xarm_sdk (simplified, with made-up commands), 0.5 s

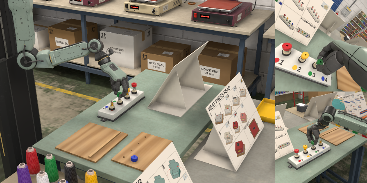R 460 198 99, 0 1 -100, 100 -7 0, 19, tips 19 37 148, 31 76 150, 7 76 149, -14 52 68. Base. Camera 1587 -1248 988, -52 74 -43, 82 57 -2
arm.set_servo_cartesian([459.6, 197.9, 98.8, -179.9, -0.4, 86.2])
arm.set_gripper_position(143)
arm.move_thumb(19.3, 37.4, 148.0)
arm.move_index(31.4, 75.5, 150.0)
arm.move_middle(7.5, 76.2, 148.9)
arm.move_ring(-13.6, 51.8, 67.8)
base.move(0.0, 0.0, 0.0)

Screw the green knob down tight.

arm.set_servo_cartesian([460.2, 199.1, 98.8, -179.9, 0.1, 43.4])
arm.set_gripper_position(31)
arm.move_thumb(20.6, 48.1, 145.1)
arm.move_index(30.1, 69.3, 147.8)
arm.move_middle(7.9, 72.6, 147.8)
arm.move_ring(-13.5, 51.2, 68.1)
base.move(0.1, -0.1, 0.0)
